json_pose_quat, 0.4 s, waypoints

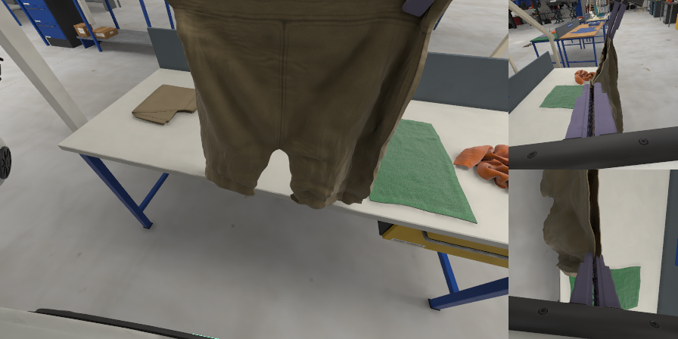R 493 -137 1316, 41 15 -90, 90 -23 37, 3. L 520 193 1317, 12 -97 -23, -99 -13 1, 4. Base. Head 9 49. Camera 147 12 1366, 65 10 -75, 15 -99 0
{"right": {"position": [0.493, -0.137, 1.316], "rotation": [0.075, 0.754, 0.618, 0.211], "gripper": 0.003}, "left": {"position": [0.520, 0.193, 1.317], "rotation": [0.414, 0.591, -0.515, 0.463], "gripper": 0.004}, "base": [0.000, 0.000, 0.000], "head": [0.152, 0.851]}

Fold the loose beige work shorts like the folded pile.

{"right": {"position": [0.500, -0.128, 1.315], "rotation": [0.160, 0.738, 0.632, 0.176], "gripper": 0.002}, "left": {"position": [0.533, 0.201, 1.315], "rotation": [0.443, 0.560, -0.521, 0.467], "gripper": 0.000}}
